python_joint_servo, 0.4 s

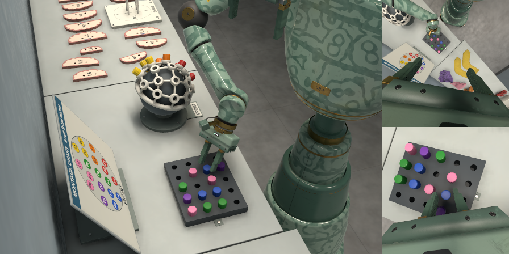R joints 50 38 -107 98 28 -67 -63, 390 -189 860, 49 0 -87, -1 -100 0, 37. L joints 130 -6 -102 63 -88 116 -152, 405 -74 1413, 0 0 -100, 0 100 0, 110. Torso joints 509. Base. Camera 1180 427 1959, -55 -48 -69, -67 74 2
right.servo_j([0.876, 0.669, -1.866, 1.717, 0.491, -1.178, -1.101])
right.gripper.move(0.037)
left.servo_j([2.275, -0.106, -1.774, 1.103, -1.530, 2.031, -2.652])
left.gripper.move(0.110)
torso.move(0.509)
base.move(0.000, 0.000, 0.000)

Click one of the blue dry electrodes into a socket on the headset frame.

right.servo_j([0.854, 0.647, -1.870, 1.663, 0.461, -1.143, -1.099])
